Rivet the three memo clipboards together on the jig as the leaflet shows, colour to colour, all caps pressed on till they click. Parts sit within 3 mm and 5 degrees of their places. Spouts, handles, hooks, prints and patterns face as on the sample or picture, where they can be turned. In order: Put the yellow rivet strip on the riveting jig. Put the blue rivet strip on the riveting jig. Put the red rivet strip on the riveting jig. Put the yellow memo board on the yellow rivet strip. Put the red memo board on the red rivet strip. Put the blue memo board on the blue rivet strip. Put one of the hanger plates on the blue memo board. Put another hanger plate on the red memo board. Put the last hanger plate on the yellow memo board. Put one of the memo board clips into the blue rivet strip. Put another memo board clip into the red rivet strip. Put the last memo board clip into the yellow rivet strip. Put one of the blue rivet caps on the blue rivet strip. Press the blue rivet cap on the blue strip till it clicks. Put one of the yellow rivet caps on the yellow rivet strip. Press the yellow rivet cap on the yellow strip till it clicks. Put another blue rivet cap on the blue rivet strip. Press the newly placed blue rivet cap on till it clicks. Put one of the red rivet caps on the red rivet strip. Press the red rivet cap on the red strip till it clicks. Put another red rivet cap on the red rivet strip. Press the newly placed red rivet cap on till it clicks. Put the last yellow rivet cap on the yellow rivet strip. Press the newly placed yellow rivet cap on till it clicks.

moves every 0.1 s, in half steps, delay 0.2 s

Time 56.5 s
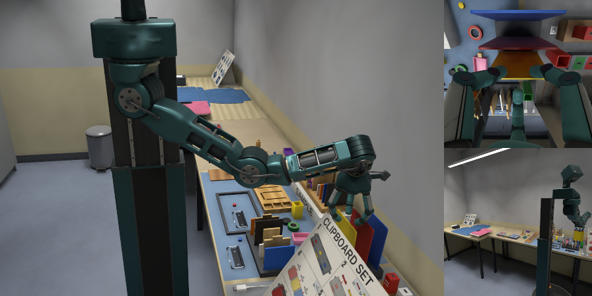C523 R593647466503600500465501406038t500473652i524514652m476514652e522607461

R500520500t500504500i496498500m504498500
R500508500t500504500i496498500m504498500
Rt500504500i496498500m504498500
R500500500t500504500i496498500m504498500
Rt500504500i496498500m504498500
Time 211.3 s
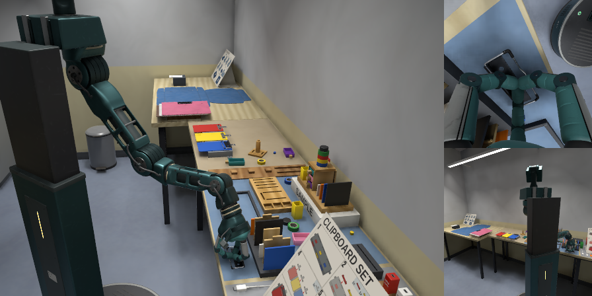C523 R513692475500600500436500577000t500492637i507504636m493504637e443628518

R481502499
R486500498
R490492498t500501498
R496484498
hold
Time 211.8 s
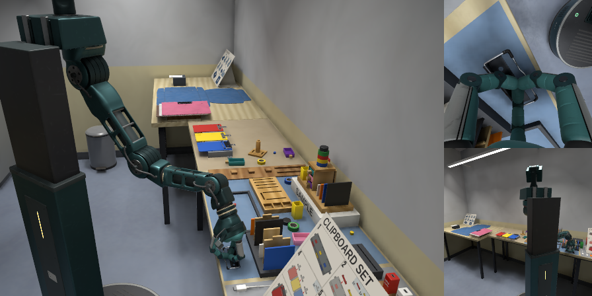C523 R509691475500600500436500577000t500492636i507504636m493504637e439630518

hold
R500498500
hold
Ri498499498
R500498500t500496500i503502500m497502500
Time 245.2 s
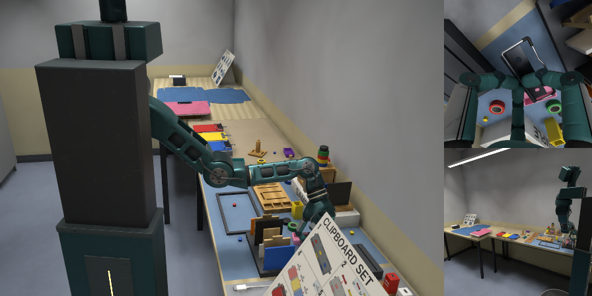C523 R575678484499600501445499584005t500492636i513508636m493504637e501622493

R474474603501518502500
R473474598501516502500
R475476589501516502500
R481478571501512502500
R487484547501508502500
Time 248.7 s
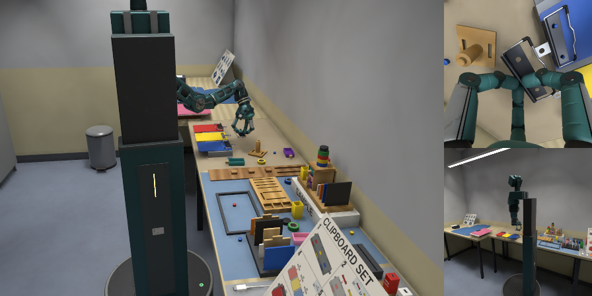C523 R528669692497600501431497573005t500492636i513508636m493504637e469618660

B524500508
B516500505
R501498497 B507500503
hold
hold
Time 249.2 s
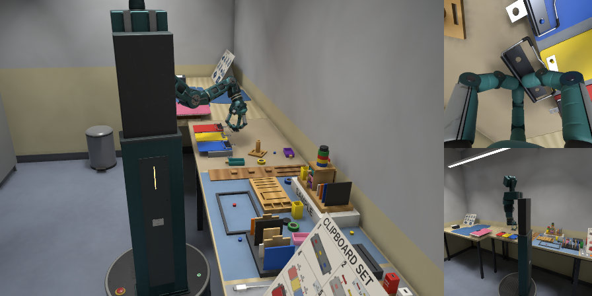C523 R522669706497600501429497571005t500492636i513508636m493504637e464618672

R489506505500502500500 B500500500
R477516520499504498500
R459530538499508496500
R449536547498510494500
R453532539497510497500
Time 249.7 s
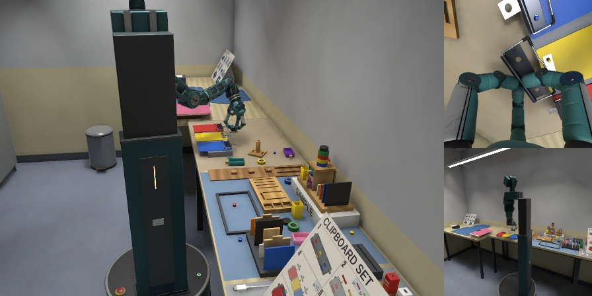C523 R517673710499600501432499574005t500492636i513508636m493504637e461619674

R468522526498506499500
R485510513499504498500
hold
hold
R500498500
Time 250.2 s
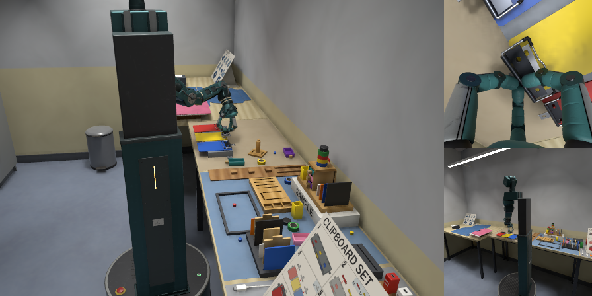C523 R511677715501600500436501576005t500492636i513508636m493504637e457619678

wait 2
R488508502501502502500
R480516502499504502500
R482516501499504502500
R492512500
R498510501
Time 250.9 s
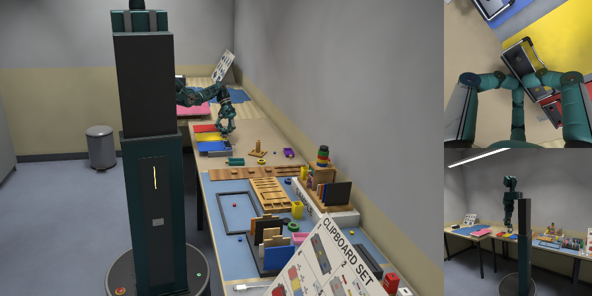C523 R509680715500600499437500578005t500492636i513508636m493504637e456619678

R500510500
R500508500
R500508500
R500506500
R500504500
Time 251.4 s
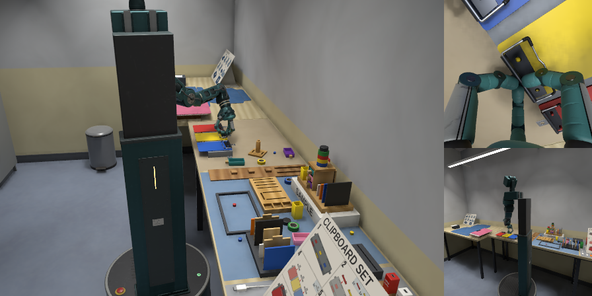C523 R508683715500600499437500578005t500492636i513508636m493504637e457619678

R500502500
hold
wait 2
Rt500502498i496498497m503498497
R500498500t500496500i500500499m497502499
Rt500489500i504502500m491505500
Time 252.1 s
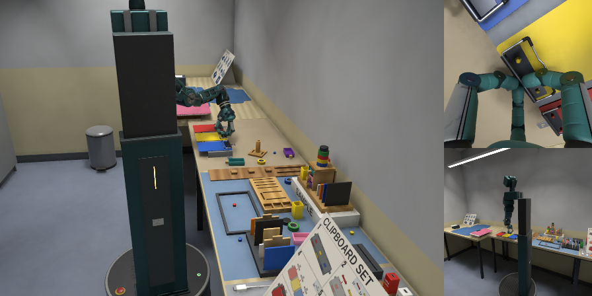C523 R508683715500600499437500578005t500492636i513508636m493504637e457619678

Rt500488500i505503500m489506500
Rt500491500
hold
R500498500
R500494500t500494500i505503500m494503500
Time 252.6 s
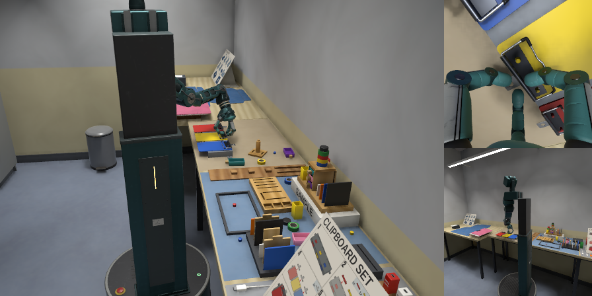C523 R508683715500600499437500578024t500479636i518510636m483510636e457619678

R498488501t500491500i508505500m491505500
R487478504501498498500
R473472508503494497500
R450470515509486495500
R429470520513480494500
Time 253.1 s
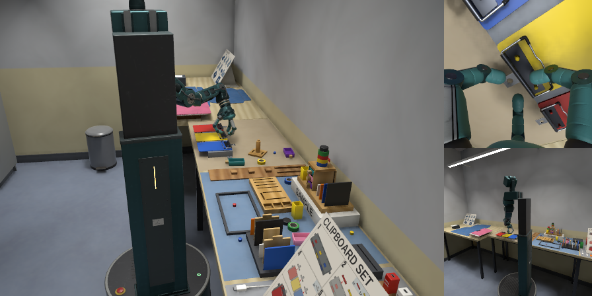C523 R507679716501600500437500577043t500470636i525515636m474515636e454621677

R406472522515476493500
R398474523517476493500
R403478519517476493500
R415480516515478495500
R438484510511482496500
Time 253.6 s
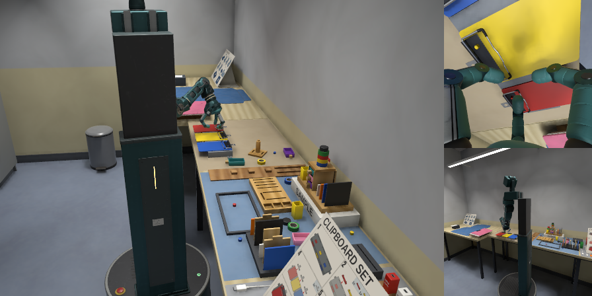C523 R486672722506599513423496564045t500469636i526515636m473516636e438634669

R462490507508490498500
R482496503504496499500
hold
hold
hold
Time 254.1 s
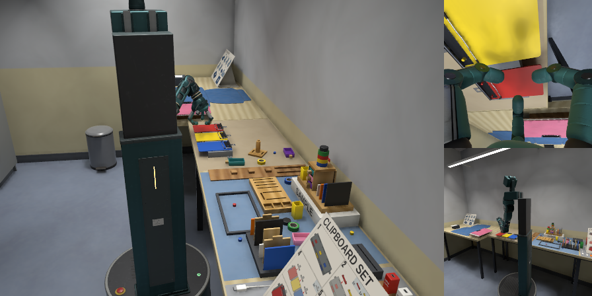C523 R474669724507597521417494555045t500469636i526515636m473516636e432637665

B500500496
B500500485
B500500469
R502500499 B500500453
B500500441
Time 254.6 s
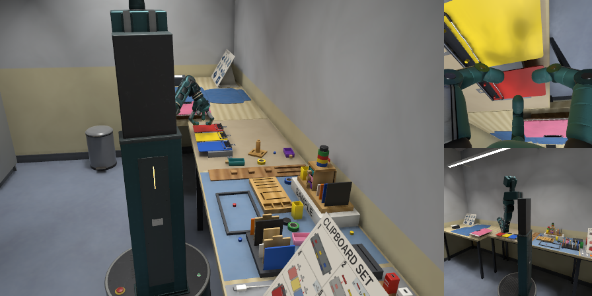C523 R480669721508597521420494560045t500469636i526515636m473516636e435637665

R504500499 B500500432
B500500426
B500500426
B500500429
B500500437
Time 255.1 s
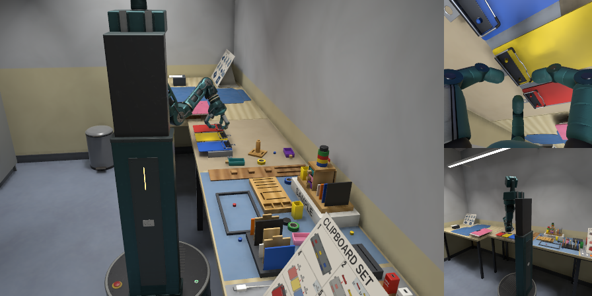C523 R505669705512597519435494576045t500469636i526515636m473516636e448637660

B500500447
B500500461
R498500501 B500500476
R497500503
B501500496
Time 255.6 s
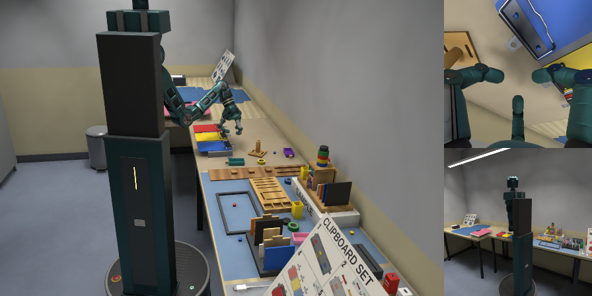C523 R520669689515597516450494586045t500469636i526515636m473516636e456637655

B502500493
B502500485
B502500478
B503500472
B504500467
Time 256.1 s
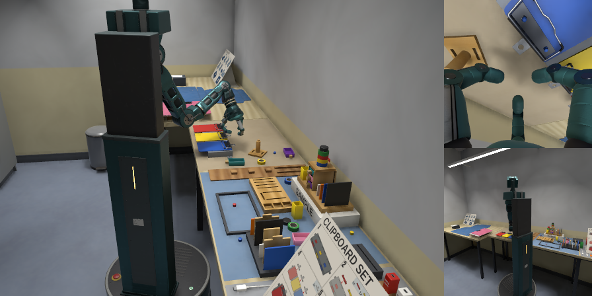C523 R523669687516597515453494588045t500469636i526515636m473516636e458637655

B505500462
R500500500 B505500457
B506500452
B506500448
R501500498 B507500443
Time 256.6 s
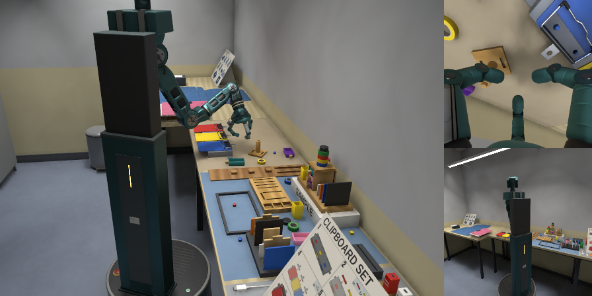C523 R533669674518597513466494594045t500469636i526515636m473516636e464637652

B508500438
B508500434
B509500430
B509500427
B509499423
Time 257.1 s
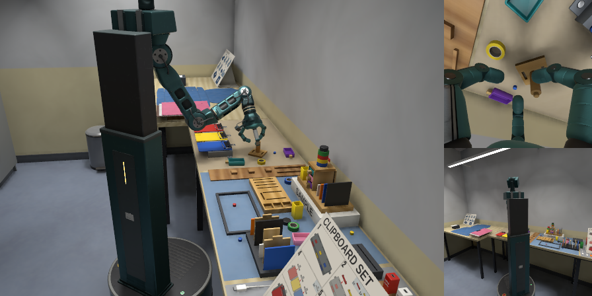C523 R547669649521597508490494599045t500469636i526515636m473516636e474637645

B509499419
R501498498 B510499417
B511499416
R500500500 B511499414
B511499411
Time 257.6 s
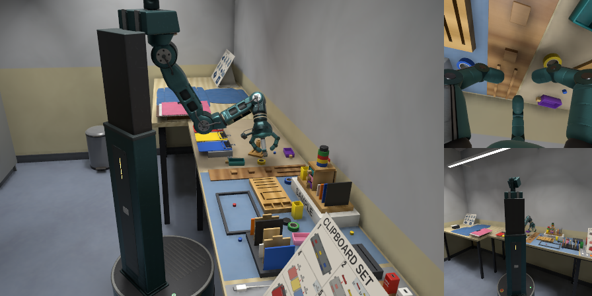C523 R554669619522597503516494598045t500469636i526515636m473516636e484637634

B511499410
B511499410
B511499409
B511499410
B511499410
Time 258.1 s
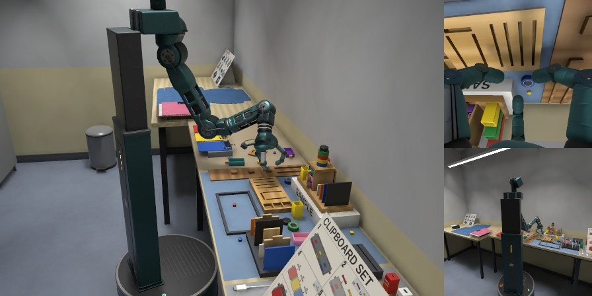C523 R553669583522597495547494588045t500469636i526515636m473516636e490637619

B511499410
B511499411
B511499413
B510499415
B510499417
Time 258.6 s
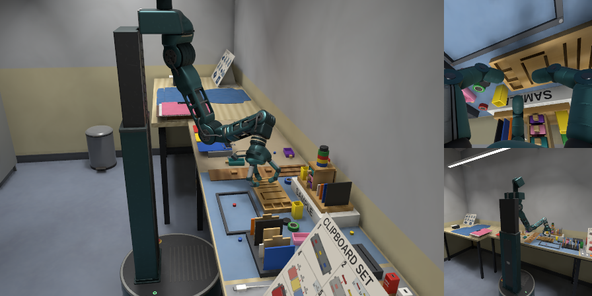C523 R537669545519597488574494566045t500469636i526515636m473516636e491637603

B510499419
B510499422
B509499425
B508499430
B508499434
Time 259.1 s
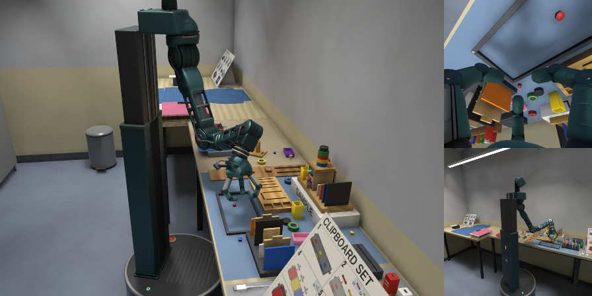C523 R518669523515597484589494545045t500469636i526515636m473516636e488637588

B508499437
B507499441
B506499446
B506499451
B506499455
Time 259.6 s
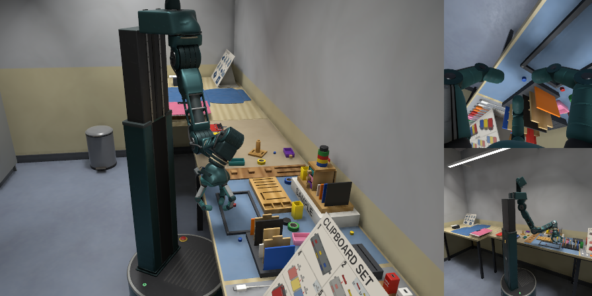C523 R496669506511597481597494522045t500469636i526515636m473516636e483637578

R502500501 B505499461
B504499466
B503499471
B503500476
B502500483
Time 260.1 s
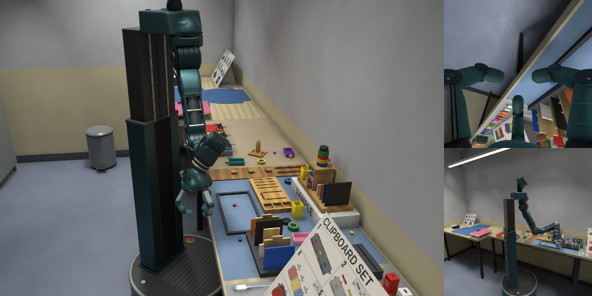C523 R483669500508597479599494510045t500469636i526515636m473516636e478637573

R502500501 B501500488
hold
hold
hold
R509504499503500499500
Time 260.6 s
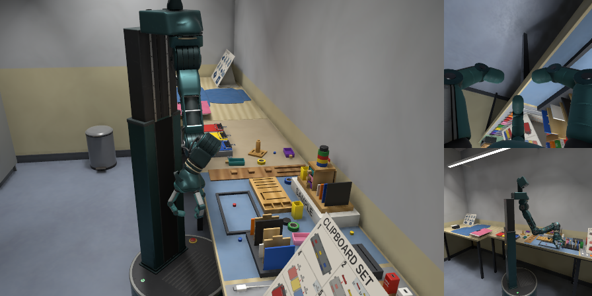C523 R480669499508597479600494507045t500469636i526515636m473516636e477637572

R523508496
R544514491506500496500
R562522489510498495500
R578528484513498494500
R590532482514498492500
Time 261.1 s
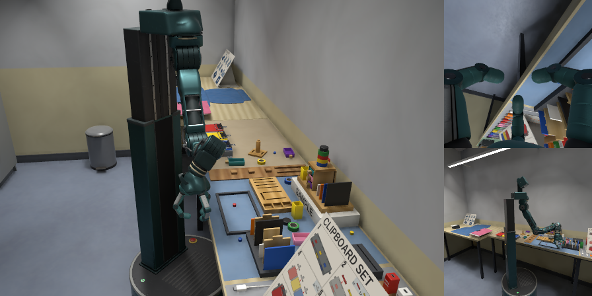C523 R488672498510598484599491507045t500469636i526515636m473516636e480635568

R594534481516498491500
R592532483516498491500
R583528484514498492500
R571526488511498493500
R550520491508500495500
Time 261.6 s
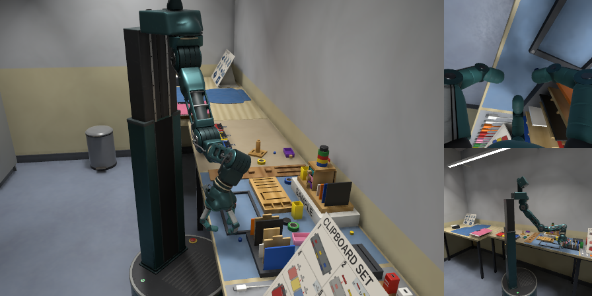C523 R513681493517599498598483507045t500469636i526515636m473516636e491624557

R532512495
R515504499
hold
R500500500
hold
